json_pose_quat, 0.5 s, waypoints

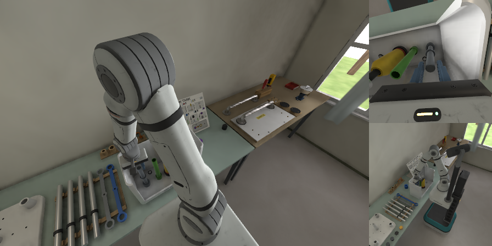R 383 132 208, 0 0 -100, 11 99 0, 31. Base. Head -32 45. Camera -7 107 848, 60 -37 -71, -53 -85 0
{"arm": {"position": [0.383, 0.132, 0.208], "rotation": [0.002, 0.055, 0.998, 0.001], "gripper": 0.031}, "base": [0.000, 0.000, 0.000], "head": [-0.555, 0.784]}

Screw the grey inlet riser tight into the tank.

{"arm": {"position": [0.384, 0.132, 0.208], "rotation": [0.001, -0.472, 0.882, 0.002]}, "head": [-0.553, 0.784]}
